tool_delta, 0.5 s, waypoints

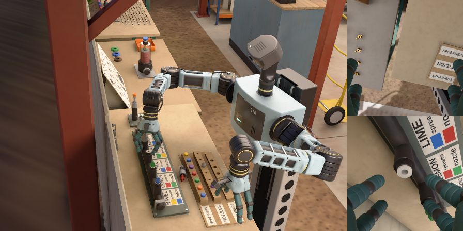R -62 1070 1407, -6 95 -32, 97 -3 -25, 48, tips 18 -32 131, 19 32 131, -19 32 131, -19 -32 131. L 235 950 976, 0 100 0, -45 0 89, 112, tips 19 66 131, 19 -66 131, -19 -66 131, -19 66 131. Base. Camera 2076, 2 54 84, 100 -5 0

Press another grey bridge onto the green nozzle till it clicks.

R534574499495524465516t500492500i500508500m500508500r500492500 L500500500 B500500500
